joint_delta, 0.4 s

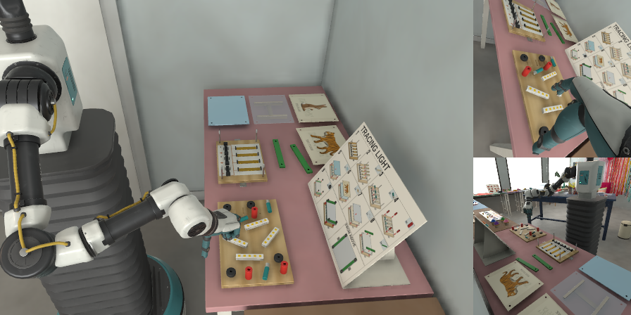R joints -6 55 114 69 -62 -22, 411 -354 116, 2 1 -100, 78 63 3, 96, tips 15 -12 123, 24 105 124, 6 106 125, -10 40 66, -21 39 60. Torso joints 448. Base. Camera 319 -984 906, 17 76 -62, 98 -21 1

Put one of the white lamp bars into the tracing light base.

R499501500501502500500t500500500i500500500m500500500r500500500l500500500 B504500598
